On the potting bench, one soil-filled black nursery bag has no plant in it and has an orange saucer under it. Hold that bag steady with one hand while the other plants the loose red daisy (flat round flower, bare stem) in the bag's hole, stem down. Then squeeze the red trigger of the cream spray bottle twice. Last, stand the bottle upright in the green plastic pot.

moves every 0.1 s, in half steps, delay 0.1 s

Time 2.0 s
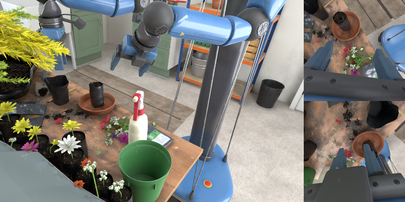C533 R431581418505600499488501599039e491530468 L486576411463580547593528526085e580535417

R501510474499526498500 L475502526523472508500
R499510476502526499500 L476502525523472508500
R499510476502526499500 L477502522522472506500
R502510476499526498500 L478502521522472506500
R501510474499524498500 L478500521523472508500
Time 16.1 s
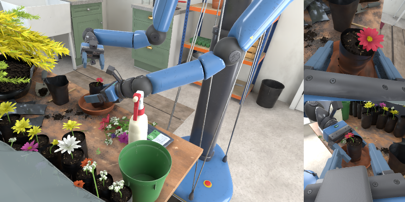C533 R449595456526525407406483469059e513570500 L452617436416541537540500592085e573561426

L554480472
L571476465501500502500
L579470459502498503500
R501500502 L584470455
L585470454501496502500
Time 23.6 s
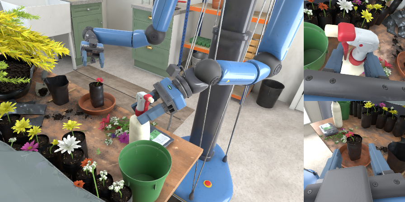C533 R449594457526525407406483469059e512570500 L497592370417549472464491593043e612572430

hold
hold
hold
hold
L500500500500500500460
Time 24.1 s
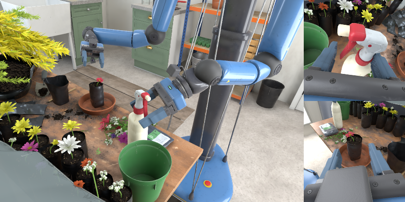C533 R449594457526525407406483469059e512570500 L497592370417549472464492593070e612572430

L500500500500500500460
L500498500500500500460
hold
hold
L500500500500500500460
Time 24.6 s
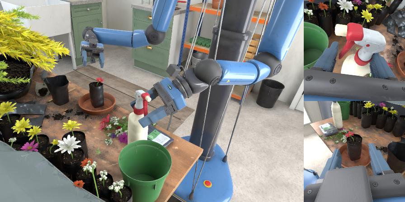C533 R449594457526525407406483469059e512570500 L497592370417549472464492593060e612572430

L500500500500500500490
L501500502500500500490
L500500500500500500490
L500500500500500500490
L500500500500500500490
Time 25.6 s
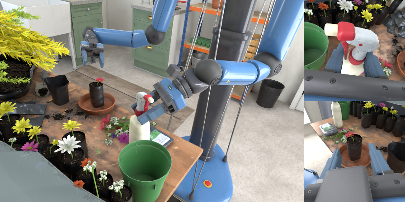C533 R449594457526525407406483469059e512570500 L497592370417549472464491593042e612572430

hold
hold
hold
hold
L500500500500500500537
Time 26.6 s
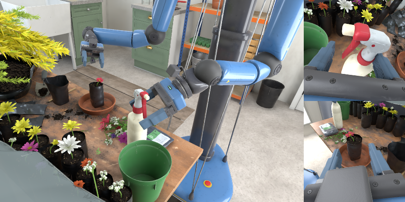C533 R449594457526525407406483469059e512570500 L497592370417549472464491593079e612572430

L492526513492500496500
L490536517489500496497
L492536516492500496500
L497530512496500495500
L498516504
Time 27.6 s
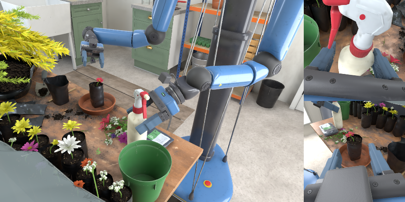C533 R449594457526525407406483469059e512570500 L495601374419550468463500593076e612572431

L500500500500500500496
hold
L502500499500500500496
hold
L500500500500500500496
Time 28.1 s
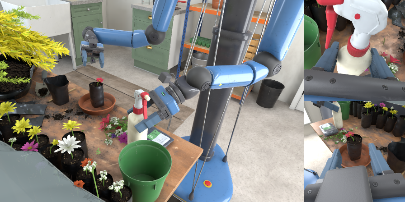C533 R449594458526525407406483469059e512570500 L495601374419550468463500593064e612572431

hold
L500500500500500500496
hold
L500494500
L500484500
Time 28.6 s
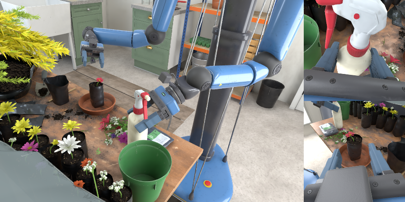C533 R449594457526525407406483469059e512570500 L495601374419550468463500593063e612572431

L500462500500502500500
L500440500500504500500
L500420500498506501500
L500406500498506501500
L500402497500504500500
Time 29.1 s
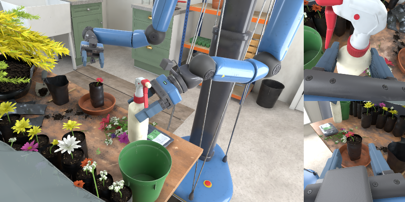C533 R449594457526525407406483469059e512570500 L495589374419550471466500594063e611572430

L500406490500504500500
L501414482501504502500
L504428475
L504444472498502501500
L505464476
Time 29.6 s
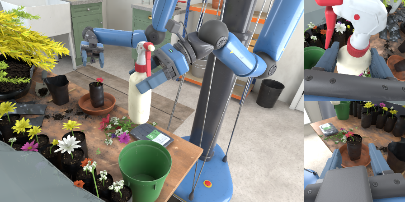C533 R449594457526525407406483469059e512570500 L495565370418550474469499595063e604571425

L504480485
L502492496
hold
hold
hold
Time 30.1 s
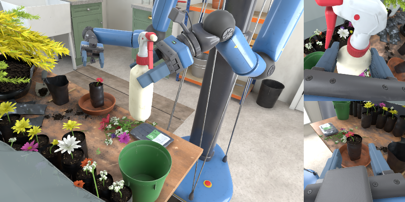C533 R449594457526525407406483469059e512570500 L496560367417550474470500595063e601570422

L503498488
L504498472
L509498451
L512500432
L514502418
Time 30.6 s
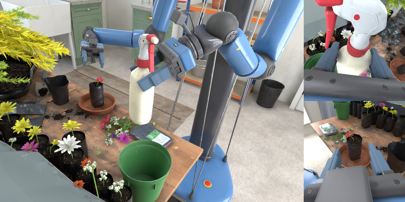C533 R449594458526525407406483469059e512570500 L497560361417550474470500595063e600569420

L514506412
L513520423
L512538442
L508562467
L504580485
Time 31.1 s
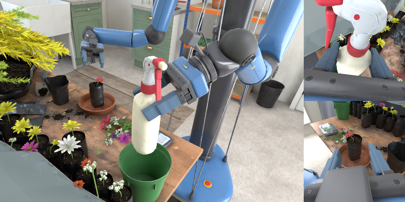C533 R449594457526525407406483469059e512570500 L500565339417550474470500595063e597567411

L502592496
L503596500
L501588502
L501574502
L502556503
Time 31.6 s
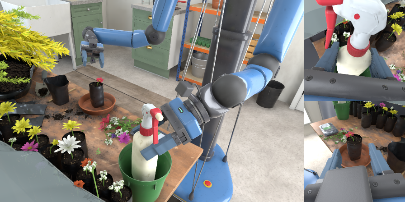C533 R449594457526525407406483469059e512570500 L500590337417550474470500595063e600568414

L502538503
L501522502
L500512500500500500514
hold
hold
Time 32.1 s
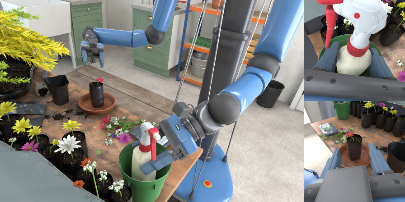C533 R449594457526525407406483469059e512570500 L500600337417550474470500595063e600568414

hold
L500502500
hold
L501498502
L508494504
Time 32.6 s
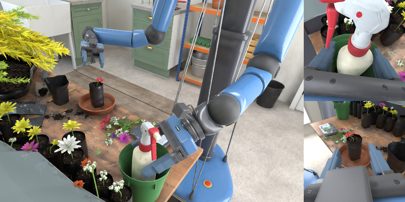C533 R449594457526525407406483469059e512570500 L500600337417550474470500595077e600568414

L518488507
L533480511
L545472514
L558464517
L565460521
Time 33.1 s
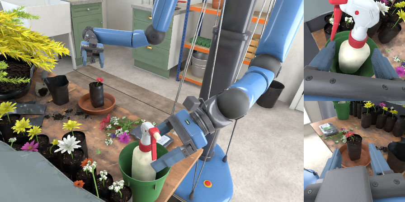C533 R449594457526525407406483469059e512570500 L507596339417550474470500595077e605570418

L560464520
L549470516
L534478512
L520486507
L510494503
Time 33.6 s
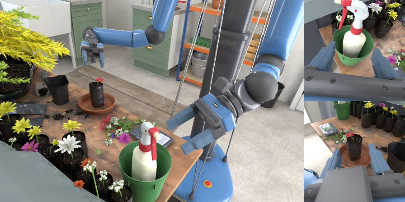C533 R449594458526525407406483469059e512570500 L522587344417550474470500595077e612572426

hold
hold
hold
hold
hold
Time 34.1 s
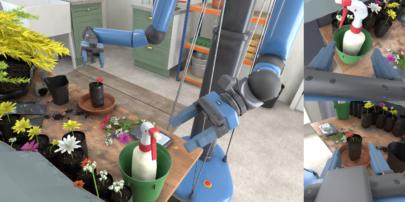C533 R449594457526525407406483469059e512570500 L523587345417550474470500595077e613572427

hold
hold
hold
hold
hold
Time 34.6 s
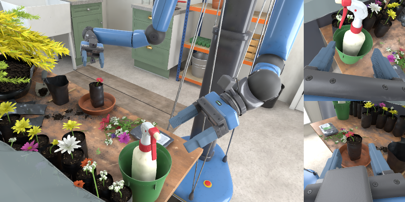C533 R449594457526525407406483469059e512570500 L523587345417550474470500595077e613572427

done
